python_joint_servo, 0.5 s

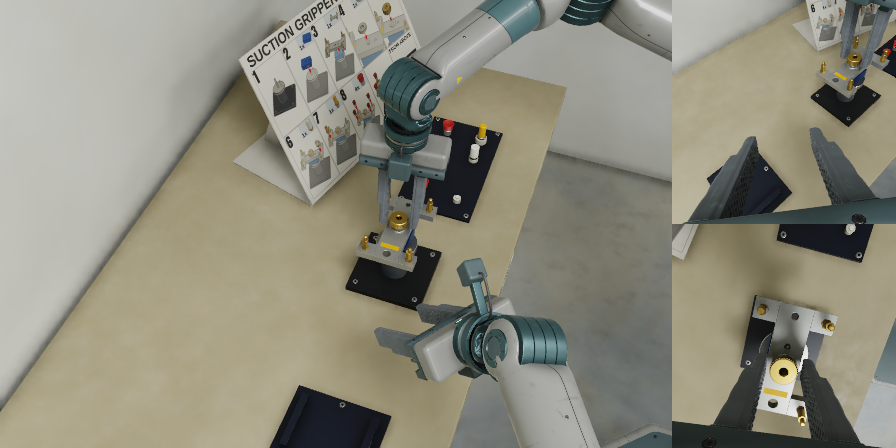R joints 105 11 -106 77 -72 81 147, 670 -1 1001, 0 1 -100, -100 -9 0, 38. L joints 109 73 -98 132 -102 51 31, 582 264 1093, 60 -42 -68, -57 -82 0, 58. Torso joints 683. Base. Camera 428 942 2062, 23 -63 -75, -94 -35 1
right.servo_j([1.836, 0.186, -1.842, 1.338, -1.261, 1.414, 2.572])
right.gripper.move(0.038)
left.servo_j([1.898, 1.274, -1.713, 2.298, -1.776, 0.894, 0.538])
left.gripper.move(0.058)
torso.move(0.683)
base.move(0.000, 0.000, 0.000)

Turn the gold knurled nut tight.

right.servo_j([1.801, 0.185, -1.790, 1.327, -1.308, 1.457, 1.958])
right.gripper.move(0.037)
